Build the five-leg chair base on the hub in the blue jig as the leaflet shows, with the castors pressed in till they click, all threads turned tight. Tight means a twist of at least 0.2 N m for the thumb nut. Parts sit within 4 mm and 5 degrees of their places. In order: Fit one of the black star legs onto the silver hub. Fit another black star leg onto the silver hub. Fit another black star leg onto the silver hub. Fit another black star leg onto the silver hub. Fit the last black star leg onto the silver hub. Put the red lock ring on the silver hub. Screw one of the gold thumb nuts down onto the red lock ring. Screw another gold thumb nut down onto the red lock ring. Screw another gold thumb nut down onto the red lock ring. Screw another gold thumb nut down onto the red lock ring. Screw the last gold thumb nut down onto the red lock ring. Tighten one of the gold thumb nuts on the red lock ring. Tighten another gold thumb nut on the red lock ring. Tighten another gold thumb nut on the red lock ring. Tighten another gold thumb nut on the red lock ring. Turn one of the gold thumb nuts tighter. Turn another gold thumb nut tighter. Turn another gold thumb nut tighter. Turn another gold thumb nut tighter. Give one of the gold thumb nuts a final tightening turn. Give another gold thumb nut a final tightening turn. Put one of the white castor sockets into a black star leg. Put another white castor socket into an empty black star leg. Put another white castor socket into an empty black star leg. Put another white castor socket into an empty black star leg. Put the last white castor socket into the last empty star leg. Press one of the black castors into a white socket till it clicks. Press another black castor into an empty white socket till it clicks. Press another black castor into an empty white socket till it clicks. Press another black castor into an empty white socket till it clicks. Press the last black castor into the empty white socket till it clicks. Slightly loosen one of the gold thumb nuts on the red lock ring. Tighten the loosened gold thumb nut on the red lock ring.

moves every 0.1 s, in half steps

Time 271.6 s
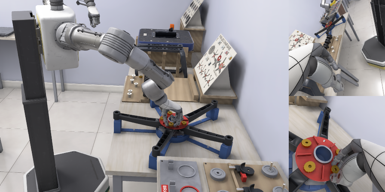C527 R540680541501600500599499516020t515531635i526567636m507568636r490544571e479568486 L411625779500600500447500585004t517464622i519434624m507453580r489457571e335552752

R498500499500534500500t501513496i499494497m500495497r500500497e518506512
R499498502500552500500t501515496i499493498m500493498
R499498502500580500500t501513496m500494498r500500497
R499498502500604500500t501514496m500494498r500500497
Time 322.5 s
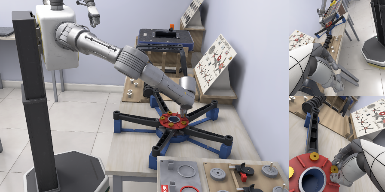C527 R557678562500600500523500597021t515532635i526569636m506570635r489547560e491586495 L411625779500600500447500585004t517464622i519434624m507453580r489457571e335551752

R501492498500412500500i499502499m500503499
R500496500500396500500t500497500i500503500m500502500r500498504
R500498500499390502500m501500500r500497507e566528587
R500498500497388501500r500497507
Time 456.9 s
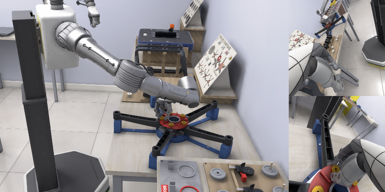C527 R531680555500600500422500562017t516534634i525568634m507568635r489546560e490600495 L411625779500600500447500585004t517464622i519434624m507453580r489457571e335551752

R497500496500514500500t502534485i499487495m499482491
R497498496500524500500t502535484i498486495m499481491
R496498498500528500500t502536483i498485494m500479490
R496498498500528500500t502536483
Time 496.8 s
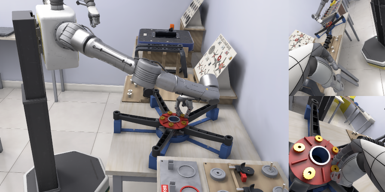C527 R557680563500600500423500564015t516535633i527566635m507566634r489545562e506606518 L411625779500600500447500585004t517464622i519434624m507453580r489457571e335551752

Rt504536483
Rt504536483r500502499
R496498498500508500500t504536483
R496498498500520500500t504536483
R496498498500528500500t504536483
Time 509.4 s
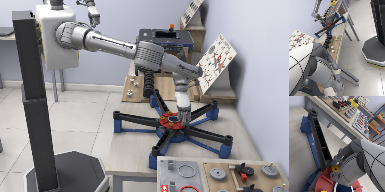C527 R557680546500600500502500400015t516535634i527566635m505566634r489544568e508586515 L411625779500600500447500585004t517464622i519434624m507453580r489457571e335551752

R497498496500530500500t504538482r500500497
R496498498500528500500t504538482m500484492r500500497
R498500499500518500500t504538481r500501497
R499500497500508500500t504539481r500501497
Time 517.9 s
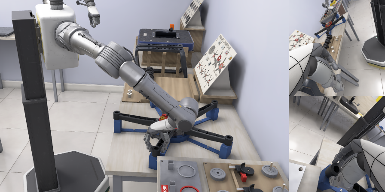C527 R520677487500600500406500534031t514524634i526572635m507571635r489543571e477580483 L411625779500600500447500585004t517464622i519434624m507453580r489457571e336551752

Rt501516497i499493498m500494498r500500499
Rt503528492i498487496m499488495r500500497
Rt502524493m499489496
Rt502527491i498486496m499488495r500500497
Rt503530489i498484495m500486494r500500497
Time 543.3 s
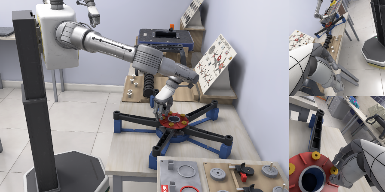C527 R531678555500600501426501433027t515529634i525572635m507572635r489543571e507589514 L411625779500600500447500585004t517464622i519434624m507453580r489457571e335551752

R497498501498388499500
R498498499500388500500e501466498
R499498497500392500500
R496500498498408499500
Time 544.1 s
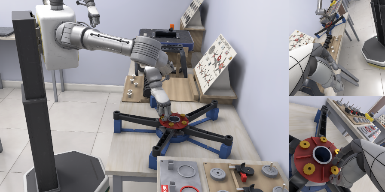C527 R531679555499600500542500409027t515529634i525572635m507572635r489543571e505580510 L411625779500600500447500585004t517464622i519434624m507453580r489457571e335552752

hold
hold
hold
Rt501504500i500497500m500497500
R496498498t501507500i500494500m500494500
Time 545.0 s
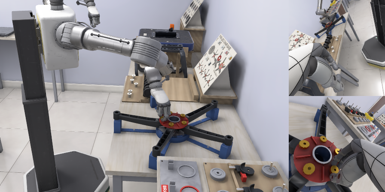C527 R531680555499600500541500409019t516533634i526568636m507567636r489543571e505581510 L411625779500600500447500585004t517464622i519434624m507453580r489457571e335552752

Rt505537483i497484493m499485491r500500497
R498498499500502500500t505539481i497481492m499483491r500500497
R499498497500512500500t505538482i497480493m499482492r500500497
R499498497500524500500t504537482r500500497
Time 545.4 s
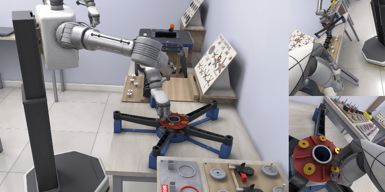C527 R530680555499600500536500407015t516535634i526568635m506566635r489544567e505581511 L411625779500600500447500585004t517464622i519434624m507453580r489457571e335552752

R499498497500530500500t504537482r500500497
R499498497500530500500t504538482i496480492m499483491r500500497
R501498498501520498500t504538482r500501497
Rt504538482r500501497
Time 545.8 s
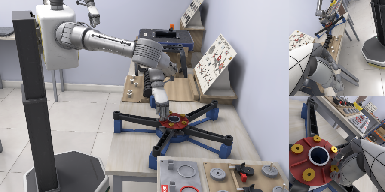C527 R530680555500600500520500402015t516535634i527567635m505565634r489544563e506583512 L411625779500600500447500585004t517464622i519434624m507453580r489457571e335552752

R502498496500502500500t504538482m501484492
R502498496t504538482r500501498
R502498496500504500500t504538482m501485493
R504498497500514500500t504538482r500501499
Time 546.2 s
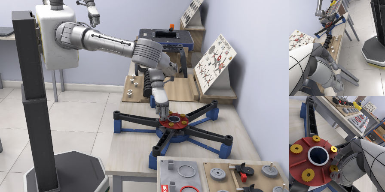C527 R530680555499600500520500402015t516535634i527567635m507565634r489545561e506583512 L411625779500600500447500585004t517464622i519434624m507453580r489457571e335552752

R504498497500524500500t504538481r499502499
R504498497501530498500t504538481
R504498497501530498500t504538481
R505498498500520500500t504538481
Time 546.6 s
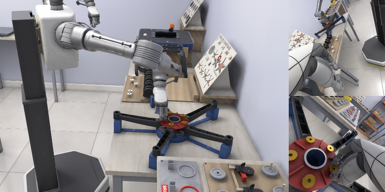C527 R530680555499600500501500400015t516535634i527567635m508565635r488547560e507585513 L411625779500600500447500585004t517464622i519434624m507453580r489457571e335552752

R506498497t504538482
R506498497501504498500t504538482m498486493
Rt504538482
Rt504538482i495479492
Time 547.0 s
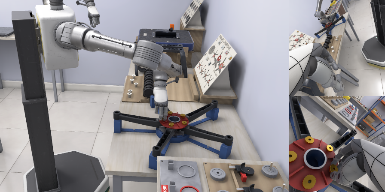C527 R530680555499600500498500400014t516535634i527568635m506563634r488547560e507585514 L411625779500600500447500585004t517464622i519434624m507453580r489457571e335552752

Rt503529488i496484494m500491495
Rt501510497i499494498m500497499
Rt500499500i501500500m501501500
Ri500501500m500502500
hold
Rt500501499i499502500m500502500
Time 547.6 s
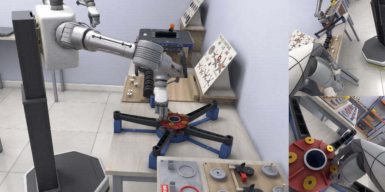C527 R530680555499600500497500400019t515532634i527569635m506564634r488547560e507585514 L411625779500600500447500585004t517464622i519434624m507453580r489457571e335552752

Rt500499499i500503500m501504500
Rt499496500i500505500m501507501r500498503
Ri499503500m501508501r500499505
Ri499501500m501506501r501499506
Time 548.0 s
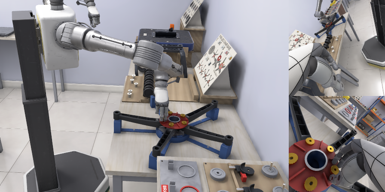C527 R531680555500600500497500400028t515529634i526573635m507572635r488546564e507585514 L411625779500600500447500585004t517464622i519434624m507453580r489457571e335552752

Rt500499500i499499500m500502500r501499506
Rt500501500m500499500r500499505
Rr500498504
Rr500499503
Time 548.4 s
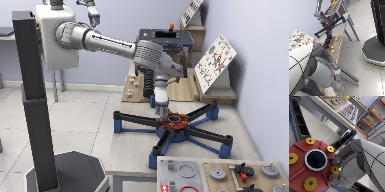C527 R531680555500600500497500400027t515529634i526572635m507573635r489544570e507585514 L411625779500600500447500585004t517464622i519434624m507453580r489457571e335551752

hold
R499496497t500499500i500501500m500501500
R500480500500502500500
R503464504500508500500
R518468521500532500500i500501500
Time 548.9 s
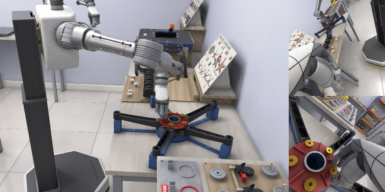C527 R531676556500600500495500400029t515528634i526573635m507573635r489544571e507583513 L411625779500600500447500585004t517464622i519434624m507453580r489457571e335551752

R531482540500558500500
R538494551500570500500e532526559
R537502548500566500500
R526512535500550500500
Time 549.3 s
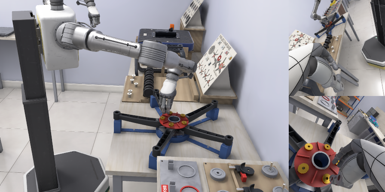C527 R539674566500600500450500413029t515528634i526574635m507573635r489544571e512588524 L411625779500600500447500585004t517464622i519434624m507453580r489457571e335552752

R514524519500532500500
R507528508501516498500
R500524500
R497514496
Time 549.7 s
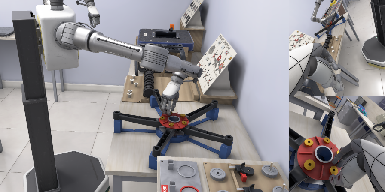C527 R541679569500600500437500422029t515528634i526574635m507573635r489544571e514593528 L411625779500600500447500585004t517464622i519434624m507453580r489457571e335552752

hold
hold
R501498498t500502500i500498500m500499500
Rt501505500i500495500m500496500
Rt501508500i500492500m500492500
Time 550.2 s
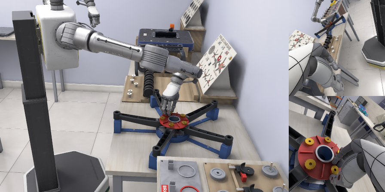C527 R541679569500600500438500422026t515530634i526572635m507572635r489544571e514593528 L411625779500600500447500585004t517464622i519434624m507453580r489457571e335552752

Rt502510500i500490500m500490500
R498500499t500508498i499497499m500498499r500500499
Rt502522491i498492496m499493495r500500497
Rt504535483i497485493m499487492
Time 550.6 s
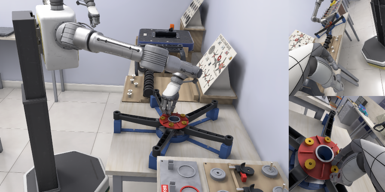C527 R541679569500600500438500422018t516533635i526568636m507568635r489544571e514593528 L411625779500600500447500585004t517464622i519434624m507453580r489457571e335552752

R499500497500502500500t504536482i497483493m499485492r500500497
R499498497500514500500t504537483i497480493m499484493r500500497
R498498495500524500500t504536484r500500497
R498498495502530501500t504536484r500500497
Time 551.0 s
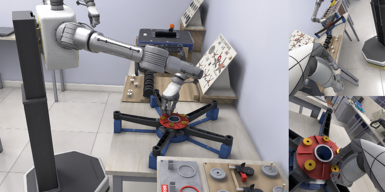C527 R541680569500600500431500428015t516535633i527567635m506566634r489544566e514594528 L411625779500600500447500585004t517464622i519434624m507453580r489457571e335552752

R498498495502530501500t504536483r500501497
R500498496500520500500t504537483r500501497
Rt504537483r500501497
Rt504537483
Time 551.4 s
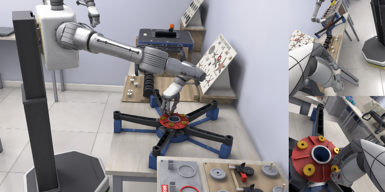C527 R541680569500600500422500438015t516535634i527567635m506566634r489545562e513596528 L411625779500600500447500585004t517464622i519434624m507453580r489457571e335552752

Rt504537483r500501498
R498498495501502498500t504537483
R498498495501514498500t504537483r500502499
R498498495500526500500t504537482
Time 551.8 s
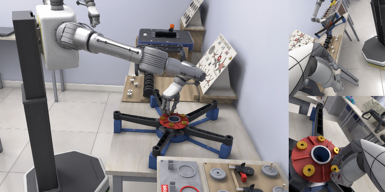C527 R541680569500600500420500440015t516535634i527567635m506566634r489546560e513596527 L411625779500600500447500585004t517464622i519434624m507453580r489457571e335552752

R498498495500530500500t504537482
R498498495500530500500t504537483
R498498495500520500500t504537483i495481492
Rt504537482
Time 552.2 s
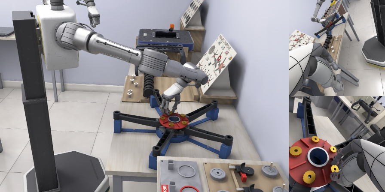C527 R541680569500600500410500456016t516535634i527567635m506566634r489547560e512597526 L411625779500600500447500585004t517464622i519434624m507453580r489457571e335552752

Rt504537482
Rt504537482
R497498496500504500500t504537482
R497498496500516500500t503537482
R498498495500526500500t503538482
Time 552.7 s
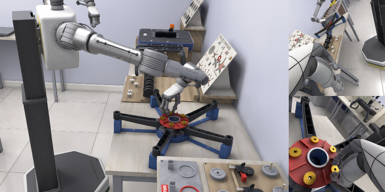C527 R541680569500600500408500460016t516534634i525567635m506566634r489547560e512597526 L411625779500600500447500585004t517464622i519434624m507453580r489457571e335552752

R498498495502532501500t503538482
R497498496502530501500t503537483
R497498501501520498500t503537482i498483493m500483492
R497498501t503537483i498484494
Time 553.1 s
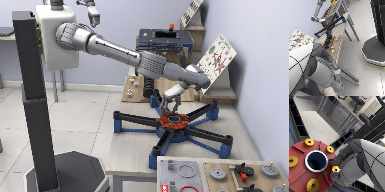C527 R542680568500600500402500478015t516535634i525565634m506568634r489547560e511599523 L411625779500600500447500585004t517464622i519434624m507453580r489457571e335552752

Rt503537483
Rt502537483i497485494
R497498501500502500500t502537483
R497498501500512500500t502537483
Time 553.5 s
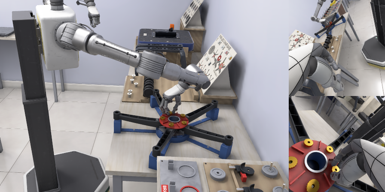C527 R542680568500600500402500480015t516535634i526564634m507568635r489547560e511599523 L411625779500600500447500585004t517464622i519434624m507453580r489457571e335552752

R497498501500524500500t502537483
R497498501502530501500t502536483
R497498501502530501500t502536483
R496498503500520500500t502537482i497486494
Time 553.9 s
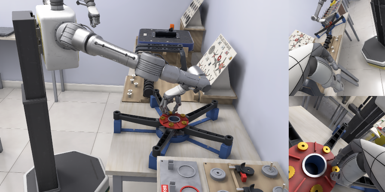C527 R542680568500600500400500499015t516535634i526564634m507569635r489547560e509600521 L411625779500600500447500585004t517464622i519434624m507453580r489457571e335552752

Rt502536483m498481491
Rt502537482
Rt502536482
R496498503501504498500t502536483
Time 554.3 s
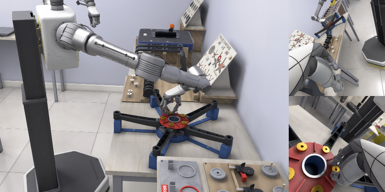C527 R542680568500600500400500501014t516536633i526564634m505568634r489547560e509600520 L411625779500600500447500585004t517464622i519434624m507453580r489457571e335552752

R496498503501514498500t502536483
R496498503500524500500t501535483
R496498503502530501500t501535483
R496498503502530501500t501535483
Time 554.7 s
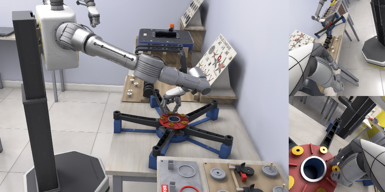C527 R542680568500600500402500517014t516536633i527564634m505568634r489547560e508600518 L411625779500600500447500585004t517464622i519434624m507453580r489457571e335552752

R496498503500520500500t501535483
Rt501535483
Rt501536483
Rt501536483
R496496503503504499500t501535483
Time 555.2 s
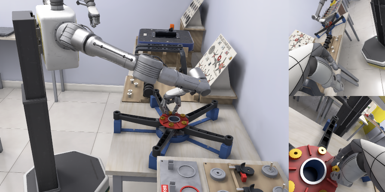C527 R542680568500600499403500522014t516536633i527564634m505568634r489547560e507601517 L411625779500600500447500585004t517464622i519434624m507453580r489457571e335552752

R496496503503516499500t501535483
R495498504500526500500t500535483
R495498504500532500500t500535483i496485494
R498496504501532498500t500536483
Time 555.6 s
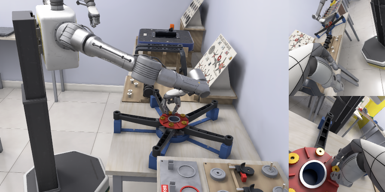C527 R541680568500600500407500536014t516535633i527564634m505567634r489547560e505601514 L411625779500600500447500585004t517464622i519434624m507453580r489457571e335552752

R498496504501520498500t500536483
Rt500536483
R499498506502504501500t500536483i496486494m501481491
Rt500536483
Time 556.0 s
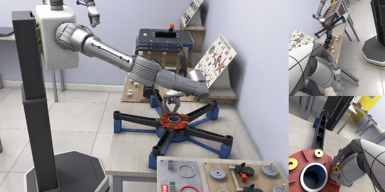C527 R541680568500600500410500544014t516536633i526563634m506568634r489547560e504601512 L411625779500600500447500585004t517464622i519434624m507453580r489457571e335552752

Rt500536483
Rt499528489i497490496m499485494
Rt499510497i499496499m499495498
Rt500499500i500501500m499500500
hold
Rm500501500
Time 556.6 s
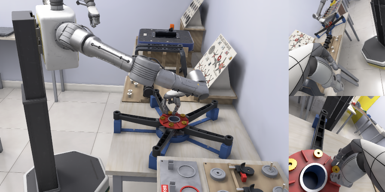C527 R541680568500600500411500545018t516533634i527565635m506570635r489547560e504601512 L411625779500600500447500585004t517464622i519434624m507453580r489457571e335552752

Rt500500499i499500500
Rt500499500i499502500m500503500
Rt500498500i499503500m500503500
Rt500498500i499502499
